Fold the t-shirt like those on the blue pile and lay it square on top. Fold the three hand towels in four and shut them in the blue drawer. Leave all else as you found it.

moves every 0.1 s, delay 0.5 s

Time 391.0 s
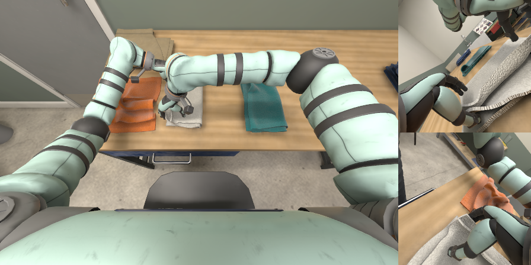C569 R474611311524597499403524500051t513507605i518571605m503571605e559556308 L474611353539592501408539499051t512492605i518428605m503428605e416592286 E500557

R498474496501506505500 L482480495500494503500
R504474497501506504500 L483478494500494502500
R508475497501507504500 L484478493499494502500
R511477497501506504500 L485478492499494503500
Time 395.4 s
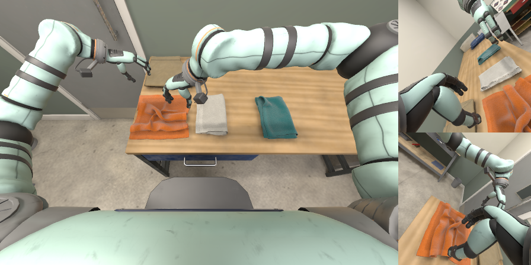C563 R481584321500600500407500536052t513507605i518571605m503571605e580538311 L442587355523597509410525465051t513492605i518428605m503428605e386571282 E500557

B494533500
B496522500
B498510500
hold
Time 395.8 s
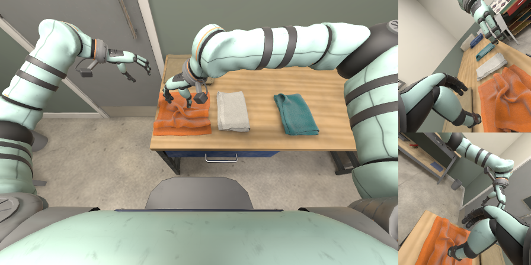C563 R481584321500600500407500536052t513507605i518571605m503571605e581538311 L442587355523597509410525465051t513492605i518428605m503428605e386571282 E500557

hold
hold
hold
hold
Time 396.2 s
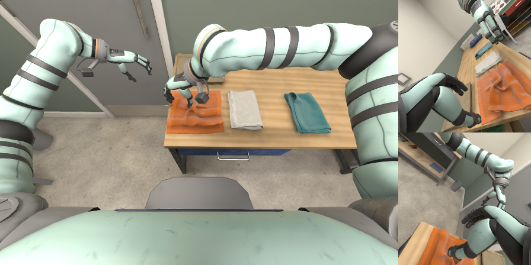C563 R482584321500600500407500536052t513507605i518571605m503571605e580538311 L443587355523597509410525465051t513492605i518428605m503428605e385571282 E500557

hold
hold
hold
hold
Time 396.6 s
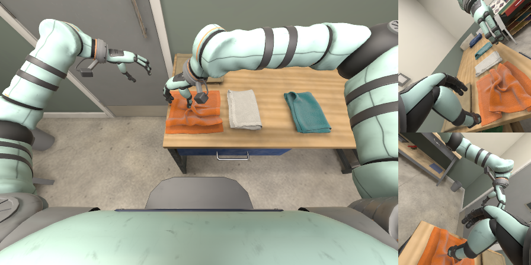C563 R481584321499600500407500536052t513507605i518571605m503571605e576538310 L442587355523597509410525465051t513492605i518428605m503428605e381571281 E500557

R504500502500502500500 L503500501500498500500
R506501506500504500500 L503502503499496501500
R508502510500505500500 L505503504499495501500
R511504512500507500500 L507504506499494501500
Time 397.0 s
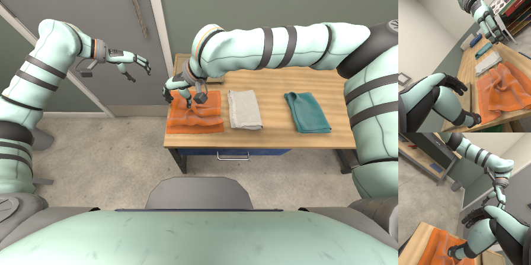C563 R481584321500600500407500536052t513507605i518571605m503571605e577538311 L442587355523597509410525465051t513492605i518428605m503428605e382571281 E500557

R514505515500508500500 L509506508498492501500
R516506517499509499500 L509507509498490502500
R516507519499511499500 L510507510498489502500
R516507520500511500500 L510508510498489502500
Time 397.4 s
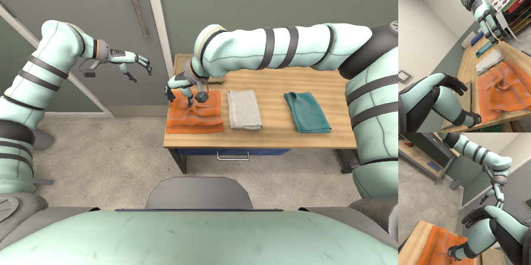C563 R483585323500600500408500540052t513507605i518571605m503571605e578538310 L443588356522597509411524461051t513492605i518428605m503428605e383571282 E500557

R516507520500511500500 L510509510498489502500
R516508520500511499500t500501500 L510508510498489502500m500501500
R516508520500511499500 L511508510498489502500
R516508521500512500500 L510510510497489502500
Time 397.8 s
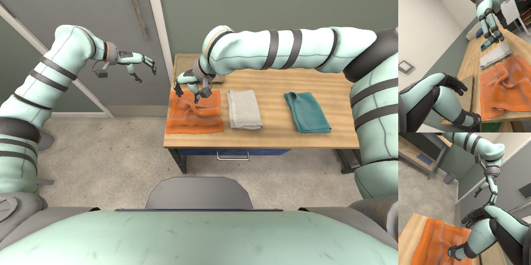C563 R488588331501600498414501551052t513507605i518571605m503571605e581539309 L446591360519598509416521449051t513492605i518428605m503428605e384571283 E500557

R516509520500512500500 L510510510497489502500
R515510520500511499500 L510510509498489502500
R514511520500511499500 L510509509498489502500
R514512519500511500500 L509510509498488502500
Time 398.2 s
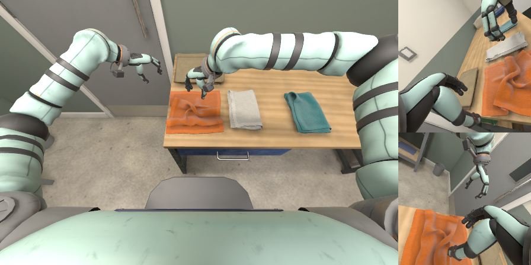C563 R495592340501600498424502565051t513507605i518571605m503571605e584541308 L450596365515599508426516435051t513493605i518428605m503429605e388572287 E500557

R514512519500511500500 L509511508498488502500
R513513519500511499500 L509511507498489502500
R512513519500511499500 L509512507498489502500
R511514519500512500500 L509512507498489502500i500501500
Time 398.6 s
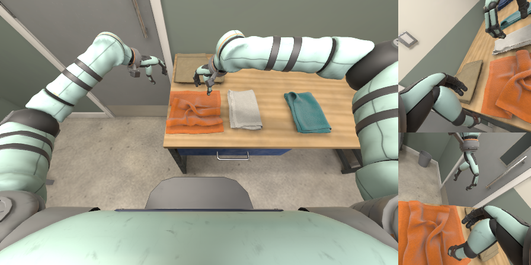C563 R502597350501600497437503578051t513508605i518571605m503571605e586543308 L454601370511599505438511423051t513493605i518428605m503429605e392573291 E500557

R511515519500512500500 L508512507498489502500
R511515519500511499500 L509512507498489502500
R510515518500511499500 L509513506498489502500
R510516518500511500500 L508513506498489502500
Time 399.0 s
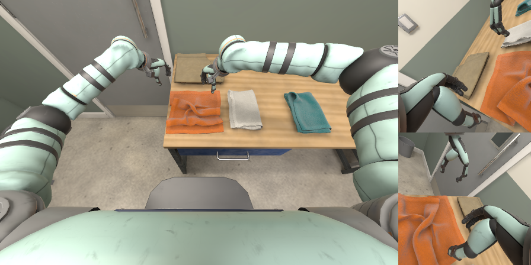C563 R508603359501600496451504587051t513508605i518571605m503571605e585546308 L458607374507600503452506412051t513493605i518428605m503429605e398574294 E500557

R510516519500511500500 L508513506498489502500
R510516519500511499500 L508513506497489502500
R510516517500511499500 L507512505498489502500
R508515515500510500500 L507511504498490502500
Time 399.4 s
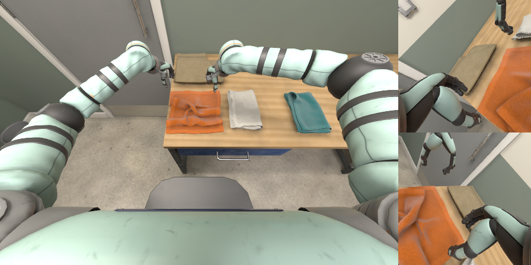C563 R512611368501600495468505594051t513508605i518571605m503571605e582550309 L461613378504600500468501405051t513493605i518429605m503429605e405576298 E500557

R507512513501509500500 L507510504498492501500
R506510511501507499500 L505509503499493501500
R505508509500506499500 L504506502500494501500
R504505506500505500500 L503504501499496501500
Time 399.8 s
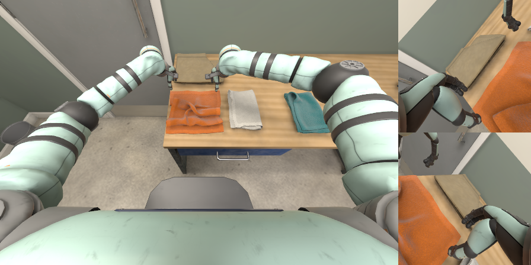C563 R517619377501600493484507599051t513508605i518571605m503571605e577555310 L465620381501600496484496401051t513493605i518429605m503429605e413577301 E500557

R502502502
L501499499500499500500
hold
hold
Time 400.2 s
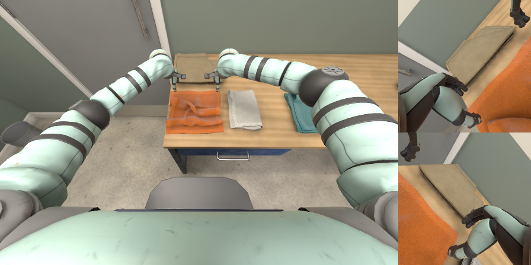C563 R520625383500600493497507600051t513508605i518571605m503571605e571559310 L467625383500600493497493400051t513493605i518429605m503429605e420578302 E500557

R500498499
hold
L499498498
hold
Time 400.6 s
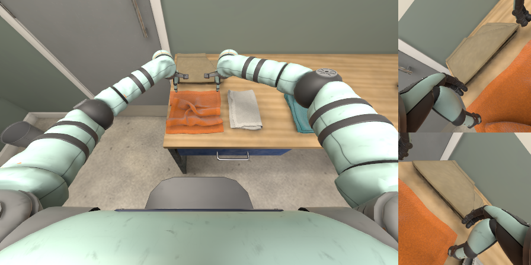C563 R520626384500600493500507600051t513508605i518571605m503571605e569560310 L468626383500600493500493400051t513493605i518429605m503429605e423578303 E500557

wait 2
R500504500 L498504500501500500500
R498510501501500500500 L497510501
R497514502 L496514501501500500500
R497516502501500500500 L495515501
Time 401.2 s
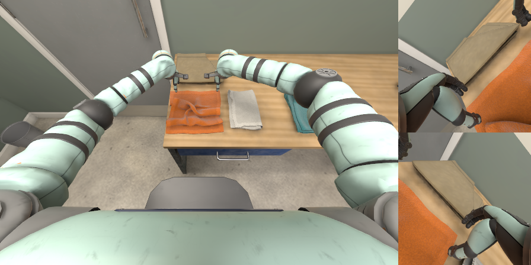C563 R520626385500600493500507600051t513508605i518571605m503571605e569560310 L468626383500600493500493400051t513493605i518429605m503429605e422578303 E500557

R498516502502500499500 L495516501502500500500
R498516502 L496516501
R497514501501500500500 L497514501
R498511501 L497511501501501500500
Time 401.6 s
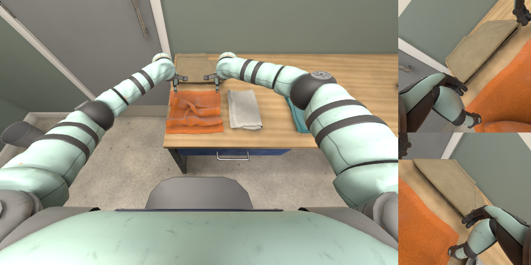C563 R520630385500600494500506600051t513508605i518571605m503571605e568562310 L467630384500600494500494400051t513493605i518429605m503429605e423579303 E500557

R499505500501500500500 L498505500
R500500498 L499500499501500500500
hold
hold
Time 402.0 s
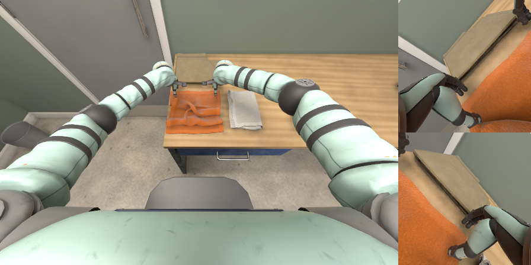C563 R519638387501600495500505600051t513508605i518571605m503571605e562567310 L465638385500600495500495400051t513493605i518429605m503429605e424582301 E500557

hold
hold
hold
R499498498
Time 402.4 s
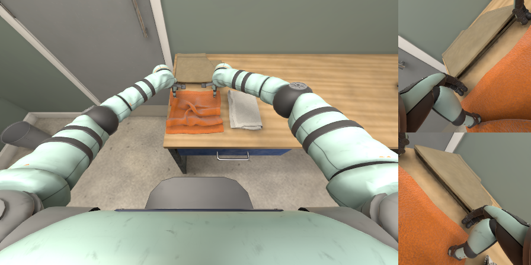C563 R518640388501600496500504600051t513508605i518571605m503571605e560569309 L464640386500600496500496400051t513493605i518429605m503429605e425583301 E500557

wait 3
R501499498 L500500498
R501501498 L500501498
R500502498 L500502499
R500502498 L500502499
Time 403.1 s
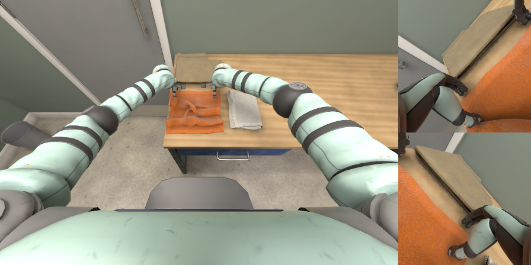C563 R518640388501600496500504600051t513508605i518571605m503571605e559569309 L464640386500600496500496400051t513493605i518429605m503429605e425583301 E500557

hold
L501500498t500499500
hold
Rm501499500 Lm501500500
Rt500503500i500497500m501497500 Lt500497500i500503500m501503500
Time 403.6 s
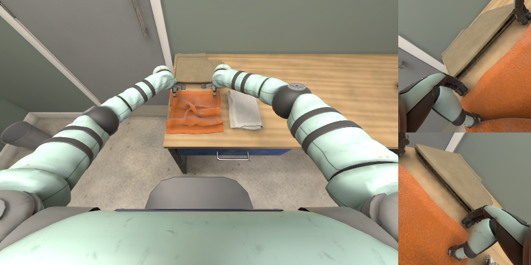C563 R518641388501600496500504600051t513508605i518571605m503571605e559570309 L464641386500600496500496400051t513493605i518429605m503429605e425583301 E500557

R500500499t500505500i500496500m500498500 L501500500t501490500i500507500
R500500500t501516498i499489499m500495499 Lt501478497i500514499m500507499
R500500501t502529494i499481497m500491498 L500500501t503466492i499521496m500511498
Rt503532491i499479496m500488498 Lt504460484i499526492m500516496
R501499501t504535485i500476493m500484497 L500499501t503471487i499521493m500515497
R501498501t502521491i500484495m500487498 L500498501t501486493i500512496
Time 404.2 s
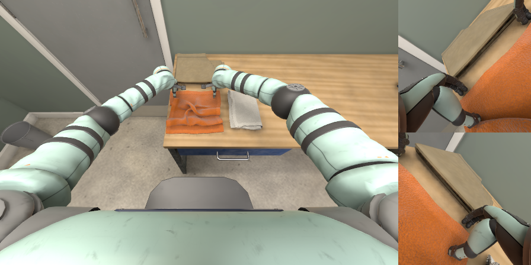C563 R518641388501600496500504600050t513508604i518571605m504571605e559570309 L464641386500600496500496400050t513492604i518430605m503429605e425583301 E500557

R500497500t501511496i500489497m500492499 L500497501t501494498i500507498m500503500
R500498499t500506498i499491498m500497500 L500497500t499506503i501499501m500498502
R501498500t500502500i499495499m500500501 L501498500t498515505i501493503m500495503
Rt499494503i500500501m500502502 L501498501i501495503m500498503
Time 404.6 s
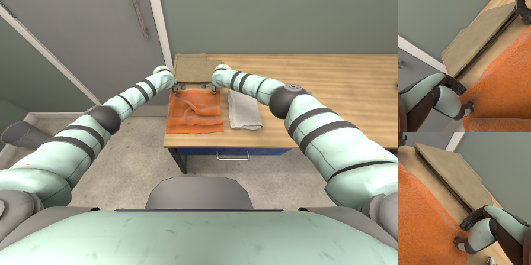C563 R518642388501600496500504600015t514530601i517554603m504562603e557570309 L464642387500600496500496400007t515464599i517449602m504440603e426583302 E500557

R500499500t499488504i500503501m500503502 L500498501t499513504i501496502
R500499500t499491504i500504501m500501502 L500499500t499504502i500501500m500502500
R500499500t500499501i500499500 L500500500t500495499i500505499m500502499
R501499500t501511497i500492498m500496499 L500500500t502480494i499513496m500506498
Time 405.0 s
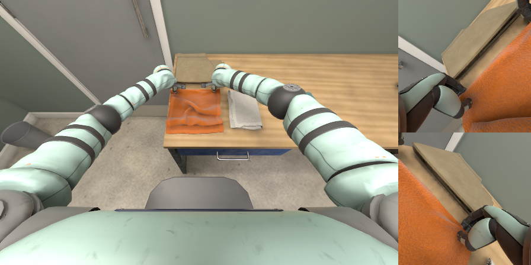C563 R518642389501600496500504600003t514536600i518552604m504552603e556570309 L464642387500600496500496400003t514464600i517449603m504447603e427583302 E500557

R501499500t503524489i499483494m500492496 L500500501t504467486i499520492m500510496
R500500501t505534480i499477489m500488494 Lt505465480i499522489m500512495
R500499501i499479489m500489495 L500499501i499520490m500510496
Ri500479490m501492496 L500498501t504471482
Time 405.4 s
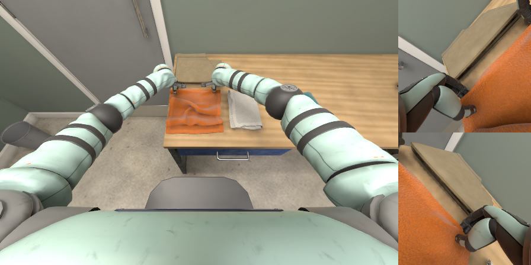C563 R518642390500600496500504600012t513529603i518554605m503555605e554570309 L464641389500600496500496400019t513476605i518444606m504444606e428582303 E500557

R501498499t505529482m501492497 L500498501i499521489m501509496
R501498500t505530481i499478489m501491496 Lt505471481i499522489m501509496
L500499499t505470481i499523489m501510496
Rt505530481i500477489m500490496
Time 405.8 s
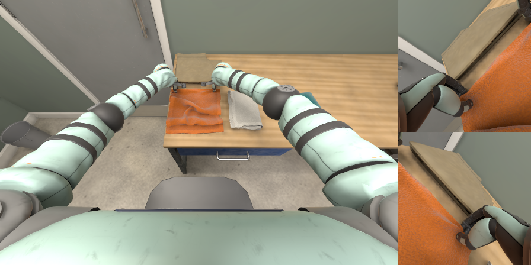C563 R518642391500600496500504600002t513535602i517550604m503550603e552571309 L464642389500600496500496400001t513465602i518452604m503451603e429581303 E500557

Lm501510495
Lt505469480i499524488m501511495
Rt505531480i499476488
Rm501490495
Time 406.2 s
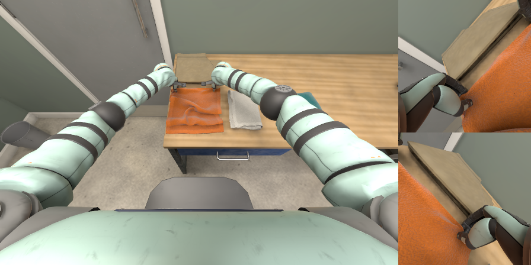C563 R518642392500600496500504600001t513536602i517550604m504549603e550571308 L464642390500600496500496400000t514464602i518451604m503452603e430581303 E500557

R501498497 L500498498t505468480i499524487
R501492496501500500500 L500492497
R501484494 L500484495501500500500
R502476491502500501500e526484506 L500476494502500500500m502511494
R502470489503500501500 L500470492502500500500t505468479i499525486
R503467487502500500500 L501467490502500500500
R502466487502500500500 L501467490503500500500
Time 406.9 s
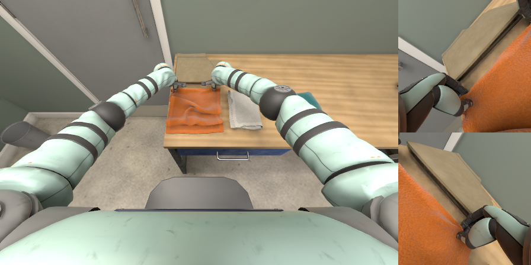C563 R518641392501600496500504600000t513536602i518550604m504548604e551571308 L464641390500600496500496400000t513464602i517452605m503453604e431581303 E500557

R502467488502500500500 L500467489503500500500e485492500
R502468487502500500500 L500468488502500500500e486491501
R502467486502500500500 L501468488502500500500
R502468485502500500500 L501468487502500500500
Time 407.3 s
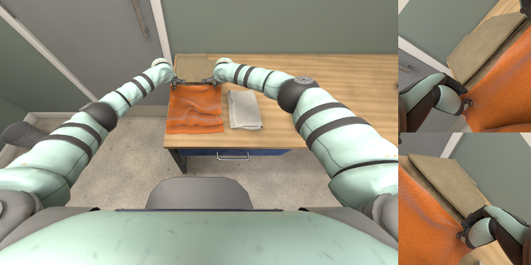C563 R518633389500600499500501600000t514536602i518550604m504548604e563564310 L464633388500600499500499400000t514464603i518452605m505453604e424580302 E500557

R501468485502500500500 L501468486502500500500
R501469485502500500500e512481498 L501469486502500500500
R502469485502500500500 L501470486502500500500
R502471485502500500500 L500471487502500500500
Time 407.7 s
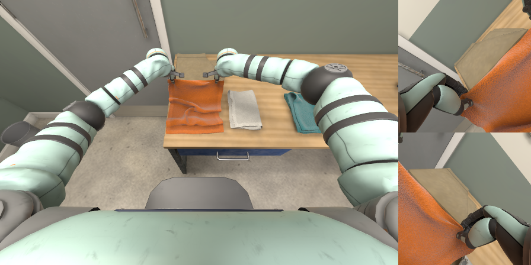C563 R519619385500600503500497600000t514536602i518550604m504548604e573556311 L464619384500600503500503400000t514464602i518452605m506453604e416578302 E500557

R501476488502500500500 L501476489502500500500
R501482491 L501482491t504468479
R500490495 L500489495
R501496498500500500500 L500496498500500500500
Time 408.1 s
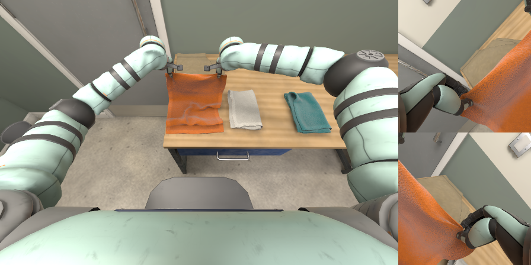C563 R520605378500600507500493600000t514536602i518550605m504548604e580548309 L465605378500600507500507400000t514464602i518452605m506452604e411575301 E500557

hold
R500499499
hold
hold
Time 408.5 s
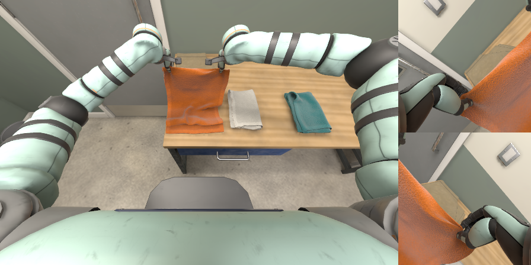C563 R520595373500599510500490599000t514536602i518550605m504548604e585542308 L465595374500600510500510400000t514464602i518452605m506452604e408572301 E500557

hold
hold
hold
hold
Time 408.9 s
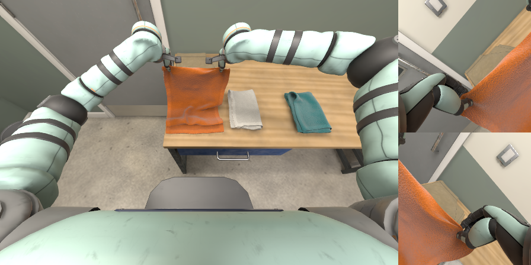C563 R520594373500599510500490599000t514536602i518550605m504548604e585541308 L465594374500600510500510400000t514464602i518452605m506452604e408572301 E500557

hold
R501492498 L500492496
R501484496 L500485494
R501478493 L500479492
R501474491 L500474490
R502470490 L501470490
R502468489 L501468489
R502468488 L501468487
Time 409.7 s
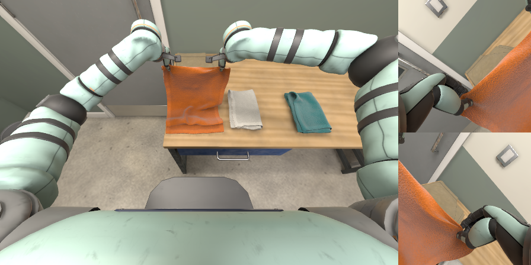C563 R520592373500599510500490599000t514536602i518550605m504548604e585541308 L465592373500600510500510400000t514464602i518452605m506452604e408572301 E500557

R501469487 L501469487
R501469486 L501468487
R501469486 L501469486
R501469486 L501469485
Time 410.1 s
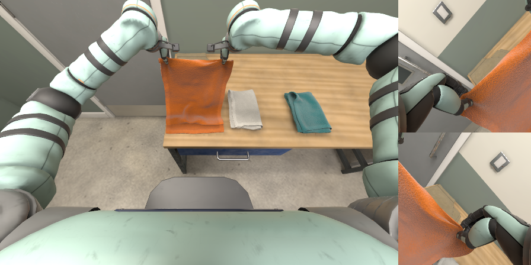C563 R521581369500599510500490599000t514536602i518550605m504548604e587535306 L465581369500600510500510400000t514464602i518452605m506452604e407567302 E500557

R501470485e501480493 L501470484500500500500
R502471484 L500471484
R501471483 L500471483
R501471482 L501471482
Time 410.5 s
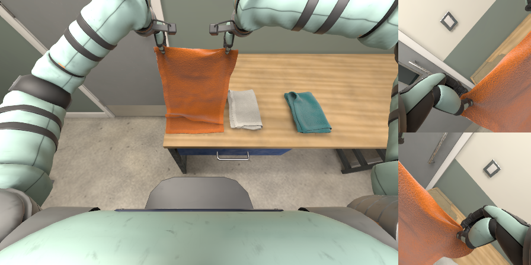C563 R521567364500599510500490599000t514536602i518550605m504548604e589527304 L466567364500600510500510400000t514464602i518452605m506452604e406559304 E500557

R501472481 L501471482
R501473482 L501473482
R501476483 L500476483
R501481486 L500480486
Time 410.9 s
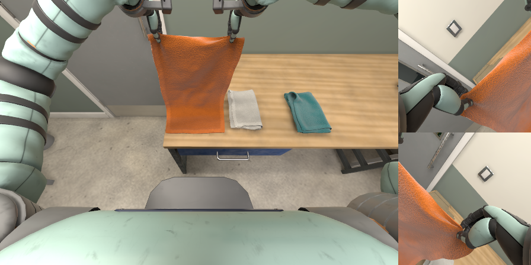C563 R522555358500599510500490599000t514536602i518550605m504548604e591518300 L466555358500599510500510401000t514464602i518452605m506452604e405549305 E500557

R501486490 L500485490
R500492495 L500492494
R500496498
hold
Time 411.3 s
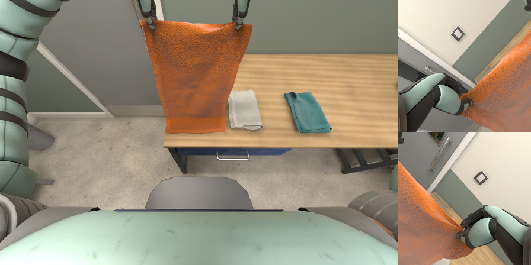C563 R522543350500599510500490599000t514536602i518550605m504548604e592510296 L467543350500599510500510401000t514464602i518452605m506452604e403537304 E500557

hold
hold
L500498498
hold
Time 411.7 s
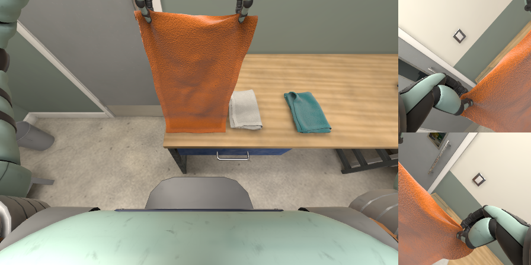C563 R522539347500599510500490599000t514536602i518550605m504548604e593507294 L467539347500600510500510400000t514464602i518452605m506452604e402531303 E500557

hold
hold
hold
hold
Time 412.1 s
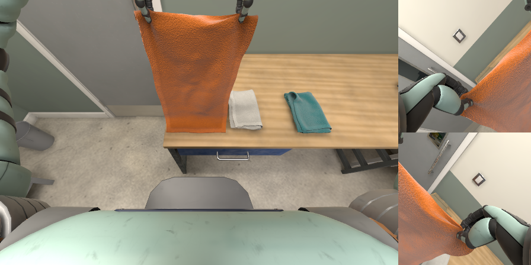C563 R522539347500599510500490599000t514536602i518550605m504548604e593507294 L467539347500600510500510400000t514464602i518452605m506452604e402531303 E500557

hold
hold
hold
hold
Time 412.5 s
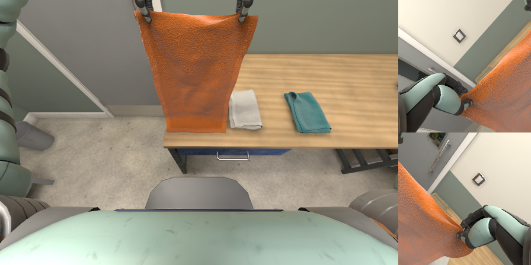C563 R522539347500599510500490599000t514536602i518550605m504548604e593507294 L467539347500600510500510400000t514464602i518452605m506452604e402531303 E500557

R500501501 L500501501
R500505504 L499504504501500500500
R499507507501500500500 L499507507
R499508509 L499509508501500500500e503518504
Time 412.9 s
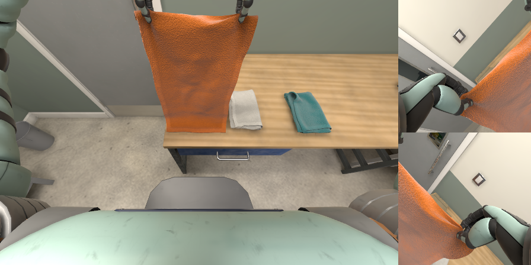C563 R522539347500599510500490599000t514536602i518550605m504548604e593507294 L467539347500600510500510400000t514464602i518452605m506452604e402531303 E500557

R500509510501500500500 L499509510
R499510511 L498510511502500500500
R499512512502500500500 L498512512
R499514513 L498513513502500500500
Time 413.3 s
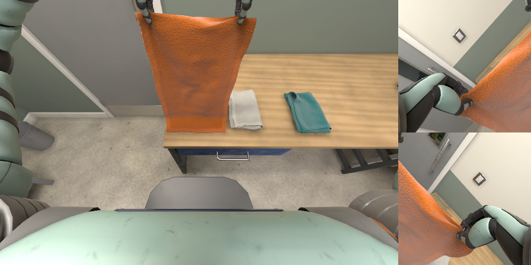C563 R522540349500599510500490599000t514536602i518550605m504548604e592508295 L467540348500599511500511401000t514464602i518452605m506452604e402532303 E500557

R499515515502500500500 L499515515502500500500
R499516516503500500500 L499516516502500500500
R500516517 L498516516503500500500
R500516517503500500500 L499516516503500500500
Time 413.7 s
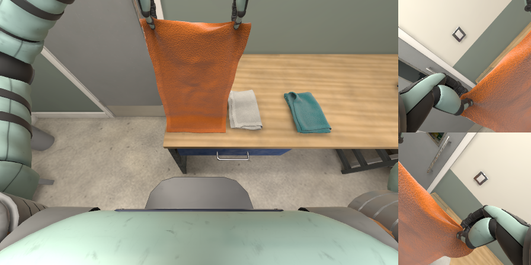C563 R521546354500599511500489599000t514536602i518550605m504548604e591511297 L466546354500599512500512401000t514464602i518452605m506452604e403539304 E500557

R500516516503500500500 L499515516503500500500
R500516516503500500500 L499515516503500500500e507519501
R500516516504500500500 L500516516503500500500
R501516516504500500500 L500516516503500500500
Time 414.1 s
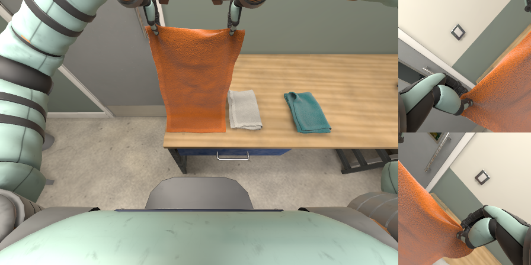C563 R521553361500599514500486599000t514536602i518550605m504548604e590517300 L465553361500599514500514401000t514464602i518452605m506452604e405547305 E500557

R501517515503500501500 L500516515504500500500
R501518515503500501500 L501518514504500500500
R501519515503500500500 L500519514503500500500
R501521514503500500500 L500520514503500500500
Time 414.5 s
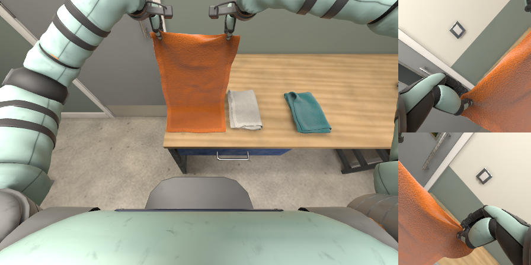C563 R520561369500598518500482598000t514536602i518550605m504548604e588522303 L465561369500598518500518402000t514463602i518452605m506452604e407555305 E500557

R501523514504501500500 L500523514503500500500
R500525514i498475487 L500525514503500500500
R500526512503500500500 L500525512503500500500
R501526509 L500525509503500500500
